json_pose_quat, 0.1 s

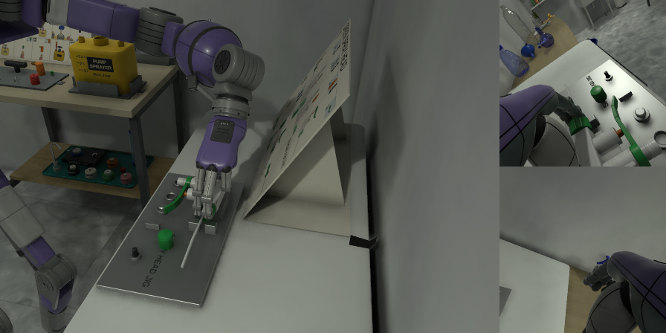R 520 -185 416, 0 0 -100, 100 0 0, 96, tips 15 -12 123, 21 106 124, 4 106 125, -13 107 122. L 603 140 50, -3 -3 -100, -33 95 -2, 86, tips 15 3 125, 24 -98 125, 6 -98 125, -10 -43 57. Camera 950 -343 508, -41 72 -56, 86 51 3
{"right": {"position": [0.520, -0.185, 0.416], "rotation": [0.001, 0.707, 0.707, 0.000], "gripper": 0.096, "thumb": [0.015, -0.012, 0.123], "index": [0.021, 0.106, 0.124], "middle": [0.004, 0.106, 0.125], "ring": [-0.013, 0.107, 0.122]}, "left": {"position": [0.603, 0.140, 0.050], "rotation": [0.015, 0.165, -0.986, 0.011], "gripper": 0.086, "thumb": [0.015, 0.003, 0.125], "index": [0.024, -0.098, 0.125], "middle": [0.006, -0.098, 0.125], "ring": [-0.010, -0.043, 0.057]}}

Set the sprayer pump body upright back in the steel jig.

{"left": {"gripper": 0.087, "thumb": [0.015, 0.006, 0.125], "index": [0.024, -0.099, 0.125], "middle": [0.006, -0.099, 0.125], "ring": [-0.010, -0.043, 0.055]}}
